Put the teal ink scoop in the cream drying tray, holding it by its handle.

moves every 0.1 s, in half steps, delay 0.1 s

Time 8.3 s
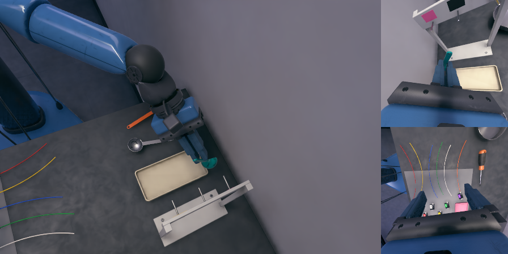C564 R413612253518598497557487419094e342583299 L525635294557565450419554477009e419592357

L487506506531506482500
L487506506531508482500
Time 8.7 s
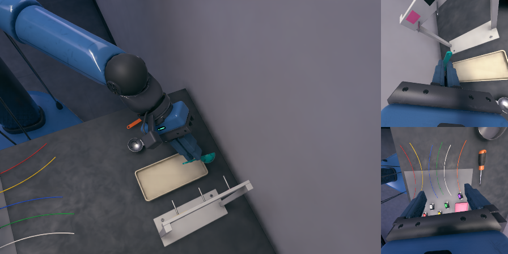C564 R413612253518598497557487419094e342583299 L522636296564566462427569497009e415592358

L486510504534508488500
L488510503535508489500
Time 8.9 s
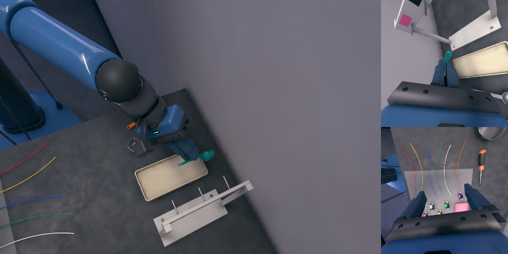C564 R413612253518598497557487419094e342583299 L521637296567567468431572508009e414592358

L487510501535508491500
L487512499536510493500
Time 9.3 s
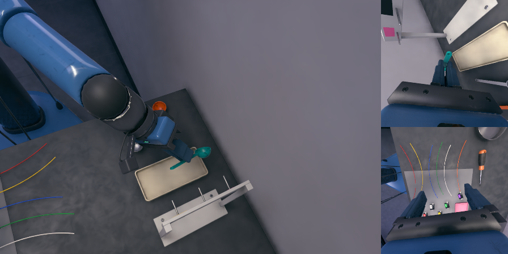C564 R413612253518598497557487419094e342583299 L518640296570569482438572532009e415592357

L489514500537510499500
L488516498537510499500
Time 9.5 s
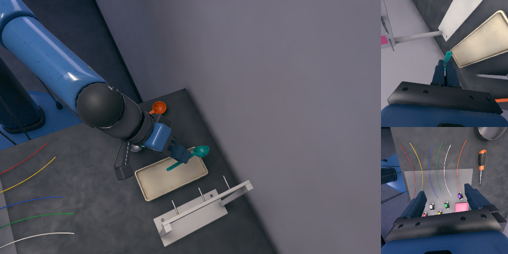C564 R413612253518598497557487419094e342583299 L517641296571570489440567544009e416592356

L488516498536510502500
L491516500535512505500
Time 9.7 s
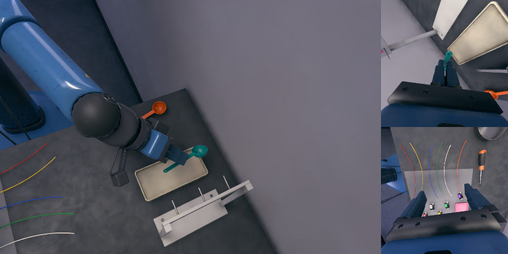C564 R413612253518598497557487419094e342583299 L515643296570571497442560555009e417592354

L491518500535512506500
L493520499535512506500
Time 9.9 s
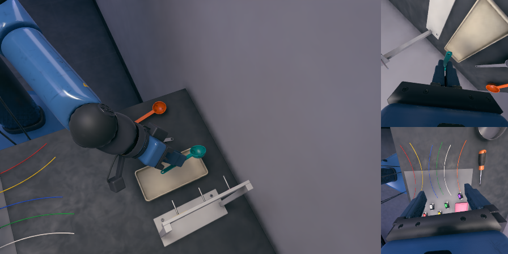C564 R413612253518598497557487419094e342583299 L514645296569572503444551565009e419592352

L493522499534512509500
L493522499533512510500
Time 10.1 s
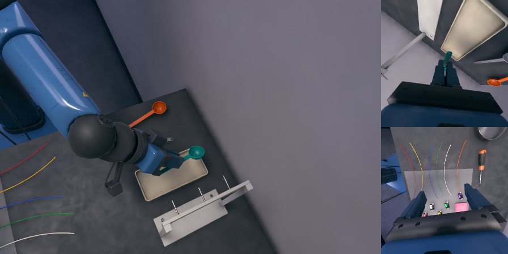C564 R413612253518598497557487419094e342583299 L514647296568573510446540574009e421591349

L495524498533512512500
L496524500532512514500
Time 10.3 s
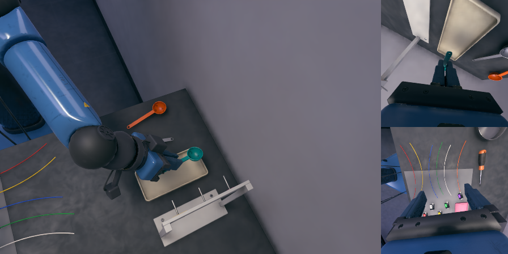C564 R413612253518598497557487419094e342583299 L513650296566574516449528581009e423590346

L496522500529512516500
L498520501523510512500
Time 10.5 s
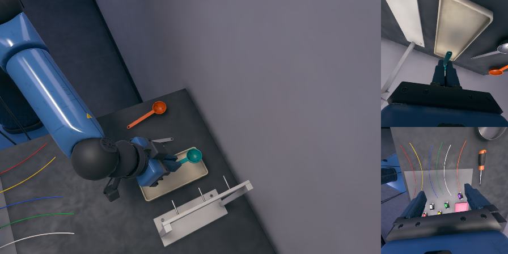C564 R413612253518598497557487419094e342583299 L512653296563574523452515586009e426589342

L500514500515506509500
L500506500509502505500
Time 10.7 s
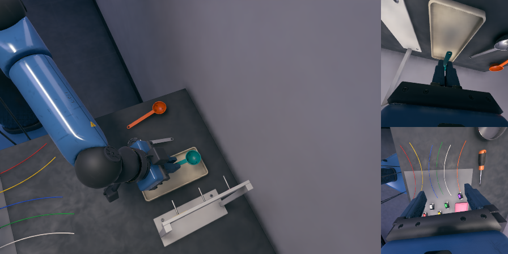C564 R413612253518598497557487419094e342583299 L512655296560575527455504589009e428588339

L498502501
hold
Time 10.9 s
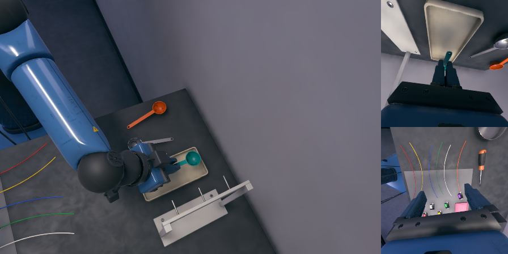C564 R413612253518598497557487419094e342583299 L512656296559575529455500590009e429588338

hold
hold
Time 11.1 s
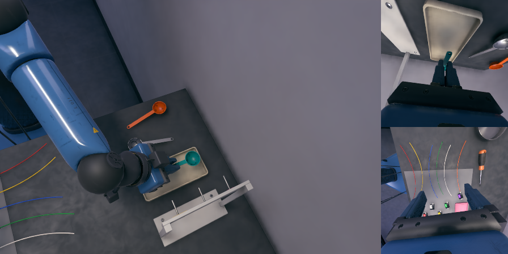C564 R413612253518598497557487419094e342583299 L512656296559575529455500590009e429588338

L494502492502500495500
L487506484503500492500
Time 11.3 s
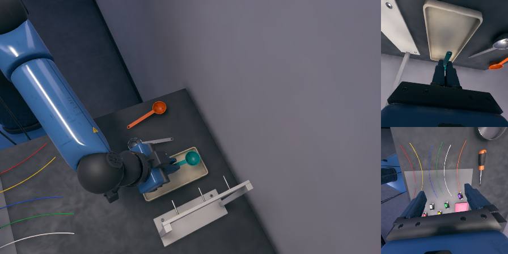C564 R413612253518598497557487419094e342583299 L512656296559575529455500590009e429588338

L484518483502498490500
L488528488502498490500
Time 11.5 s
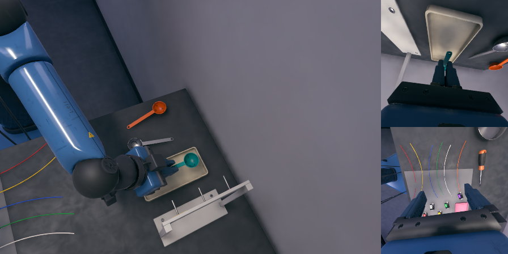C564 R413612253518598497557487419094e342583299 L511657294561573530455500589009e429588336

L495528493503500492500
L498524496500500496500
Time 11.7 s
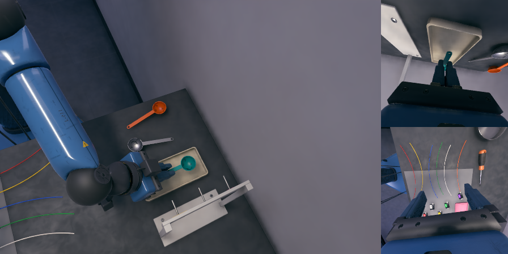C564 R413612253518598497557487419094e342583299 L509660293564570532454501589009e430587334

L497522499501498497500
L498516501
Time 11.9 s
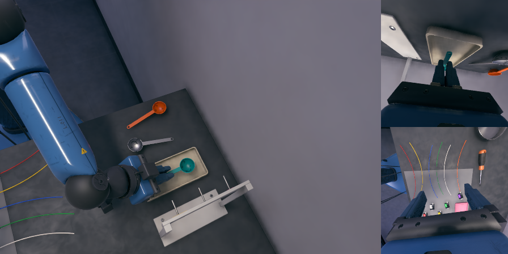C564 R413612253518598497557487419094e342583299 L509663292565569532454501589009e431586332

L498512501499500498500
L500506500
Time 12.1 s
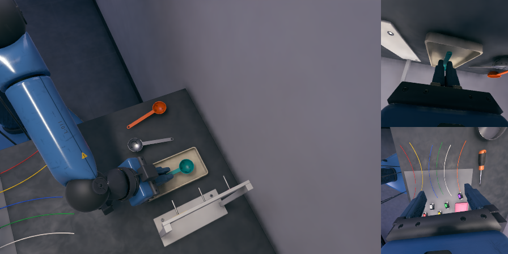C564 R413612253518598497557487419094e342583299 L509665292565568533454501589009e432585330

hold
L500502500
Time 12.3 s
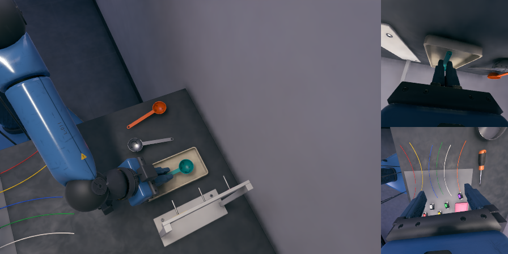C564 R413612253518598497557487419094e342583299 L509665292566567533454502589009e432585330

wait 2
L500502500501500502523
hold
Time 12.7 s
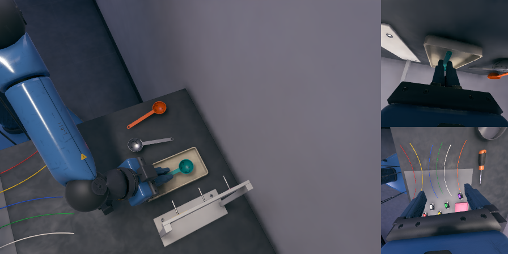C564 R413612253518598497557487419094e342583299 L509665292566567533454502589009e432585330

hold
hold
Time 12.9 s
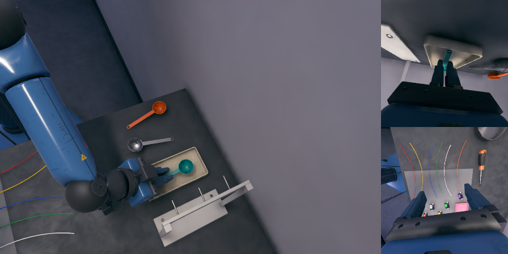C564 R413612253518598497557487419094e342583299 L509666292566568533454501589018e432585329

hold
hold
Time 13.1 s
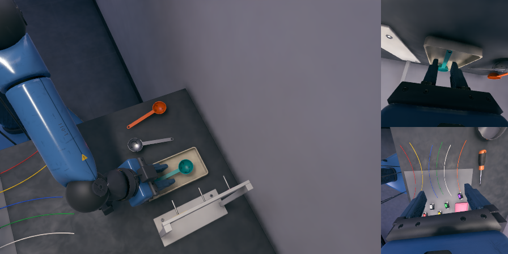C564 R413612253518598497557487419094e342583299 L509666292566568533454501589032e432585330

L498494501
L498484501
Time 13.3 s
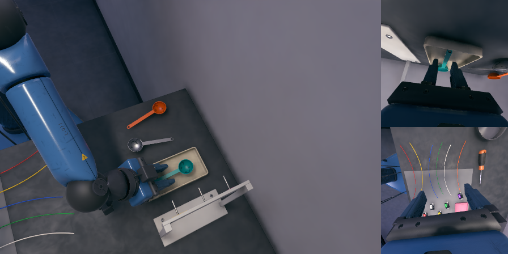C564 R413612253518598497557487419094e342583299 L509666292566568533454501589032e432585330

L493468499497504499500
L487448495496514495500
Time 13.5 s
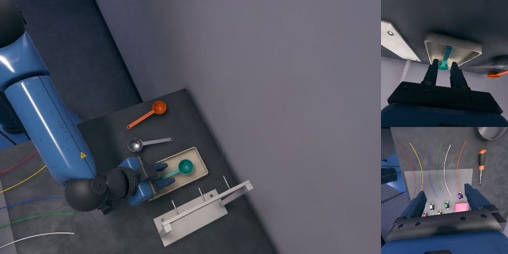C564 R413612253518598497557487419094e342583299 L509663292566568533454502589032e431585331

L475434493492522492500
L466424491491526493500
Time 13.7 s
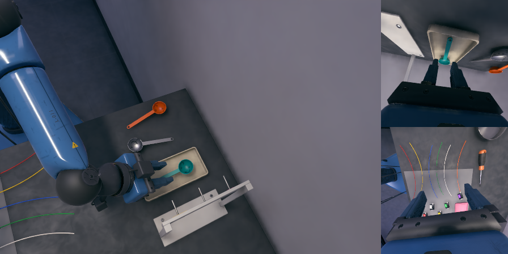C564 R413612253518598497557487419094e342583299 L507657291569567527460504592032e427588336

L458424488491526493500
L453430488491524493500
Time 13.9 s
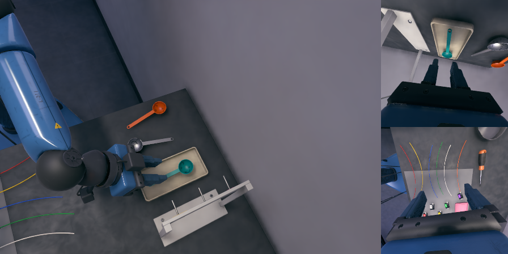C564 R413612253518598497557487419094e342583299 L503649290573567517470509595032e421591345

L458446488493520494500
L472464490497514497500
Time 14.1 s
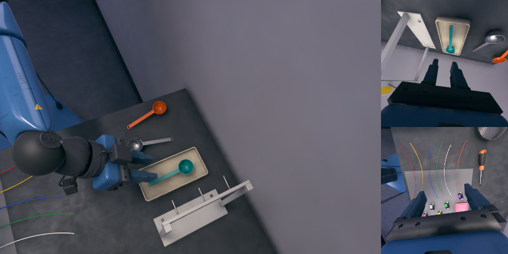C564 R413612253518598497557487419094e342583299 L497641289575565508478513597032e416592352

L485482496497508499500
L495494498
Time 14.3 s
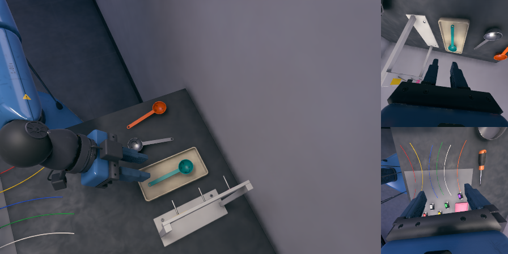C564 R413612253518598497557487419094e342583299 L495638288576565504483514598032e414592356

hold
hold
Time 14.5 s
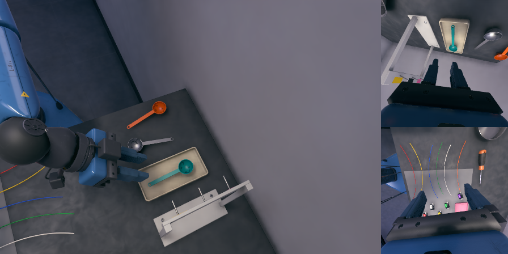C564 R413612253518598497557487419094e342583299 L494638288576565503483515598032e413592357

hold
hold
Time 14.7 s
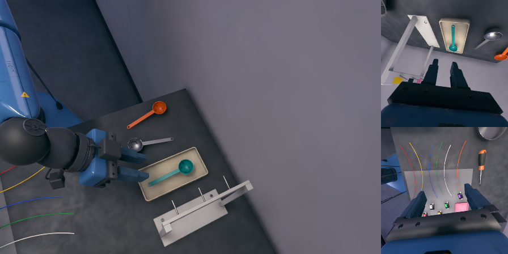C564 R413612253518598497557487419094e342583299 L494638288576565503483515598032e413592357

hold
hold
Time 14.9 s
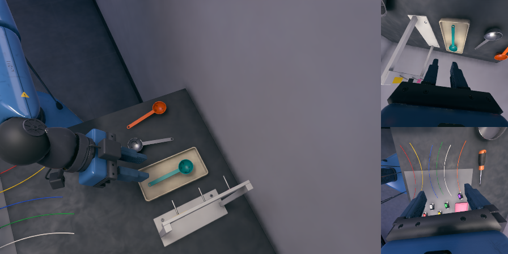C564 R413612253518598497557487419094e342583299 L494638288576565503483515598032e413592357

hold
hold
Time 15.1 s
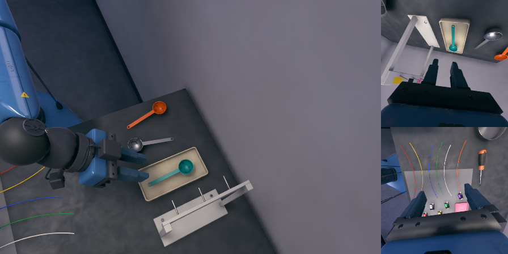C564 R413612253518598497557487419094e342583299 L494638288576565503483515598032e413592357

done
